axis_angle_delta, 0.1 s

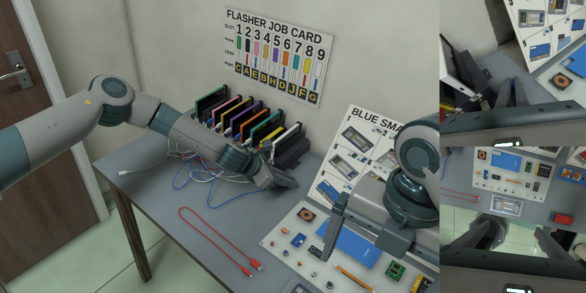R 490 -326 287, 0 0 -100, 0 -100 0, 128. L 841 -27 18, 64 -45 -62, -58 -82 0, 12. Base. Camera 156 -312 756, 59 50 -64, 64 -77 -1

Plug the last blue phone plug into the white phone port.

right position: 0.0 0.0 0.0; rotation: -0.49 0.87 0.03 0.1
left position: -0.7 0.0 1.6; rotation: 0.68 -0.61 0.40 2.5; gripper: 0.0
base: 0.0 0.0 0.0
